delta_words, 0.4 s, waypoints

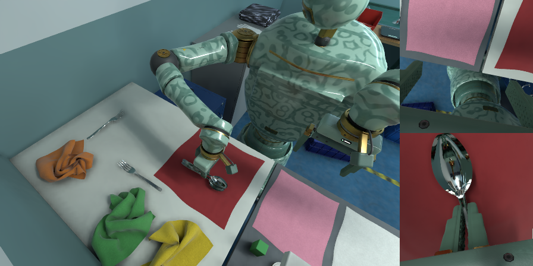R 41 588 272, -8 99 -11, -59 -13 -80, 6. L 330 403 233, 0 100 0, -81 0 59, 110. Base. Camera 1405, 3 79 61, 100 -4 0

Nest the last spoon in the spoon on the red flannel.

R near 1 tipaway 0 close 1 L right 0 tipaway 0 B500500500
